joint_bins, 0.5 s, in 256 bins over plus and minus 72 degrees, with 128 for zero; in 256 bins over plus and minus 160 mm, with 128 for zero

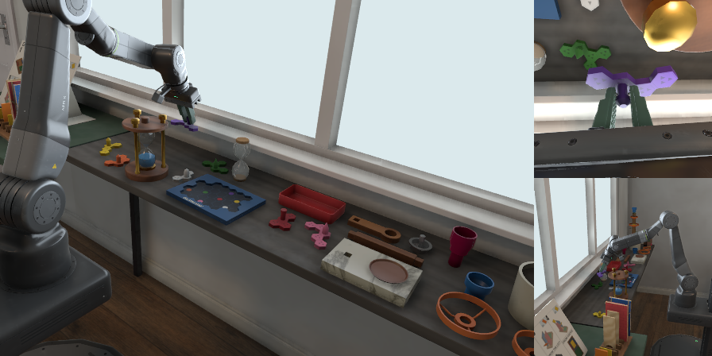R joints -16 28 81 -5 46 12, 639 80 170, 42 5 -90, -11 99 1, 16. Torso joints 306. Base. Camera -320 -842 604, 77 48 -43, 57 -82 9

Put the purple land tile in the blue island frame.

155 123 131 150 132 77 0 128 128 128 128
